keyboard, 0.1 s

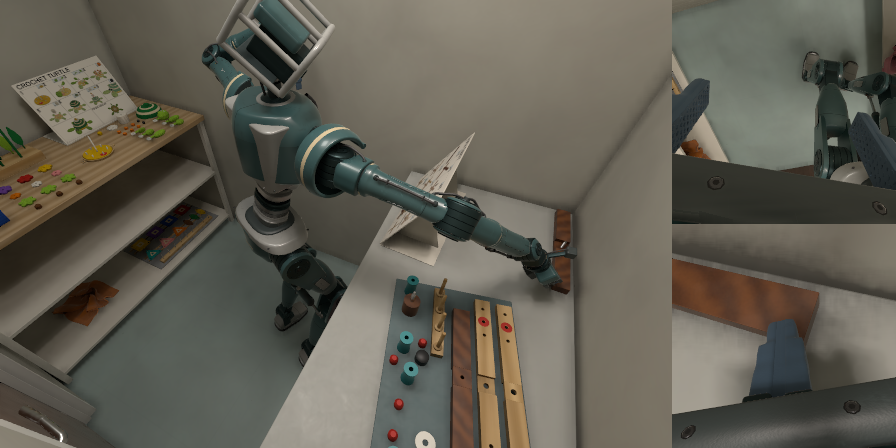R 657 826 579, 72 69 3, 3 1 -100, 0. L -178 515 1283, 0 100 1, 60 0 -80, 110. Base. Camera 865, 0 71 70, 100 0 0

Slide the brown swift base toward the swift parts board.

R> a11 q1 j1
